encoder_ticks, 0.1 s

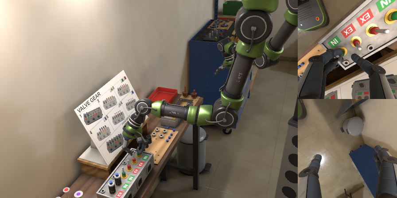R joints 19 21 70 -13 -113 -19, 557 -416 959, 27 -9 -96, 96 -1 27, 126, tips 0 -75 146, 12 74 147, -12 74 147. L joints 30 5 90 -25 -65 -138, 464 486 959, -1 -1 -100, 38 93 -1, 19, tips 0 18 145, 12 -20 147, -12 -16 146. Torso joints 813. Base. Camera -413 1164 1867, 64 -58 -50, -70 -71 -8
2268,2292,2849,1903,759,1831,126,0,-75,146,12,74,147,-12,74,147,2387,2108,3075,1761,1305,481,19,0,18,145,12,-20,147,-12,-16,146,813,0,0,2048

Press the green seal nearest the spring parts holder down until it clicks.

2265,2294,2849,1903,756,1834,126,0,-75,146,12,74,147,-12,74,147,2385,2104,3065,1748,1323,496,4,0,18,145,12,-9,147,-12,-18,148,812,0,0,2048
